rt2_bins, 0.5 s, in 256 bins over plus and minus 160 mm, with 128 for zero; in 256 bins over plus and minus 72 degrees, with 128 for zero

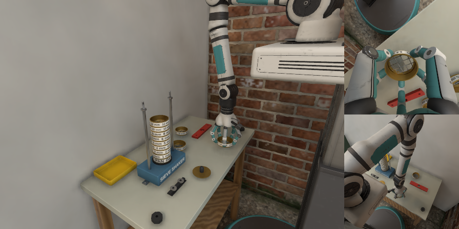R 326 -70 55, 0 0 -100, 100 0 0, 73, tips 0 -44 146, 42 -13 146, 26 36 146, -27 36 146, -42 -14 146. Base. Camera 20 763 543, 56 -74 -37, -81 -59 -4

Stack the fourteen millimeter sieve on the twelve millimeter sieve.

0 128 129 129 128 128 128 162 128 128 128 128 128 128 128 128 128 128 128 128 128 128 128 128 128 128
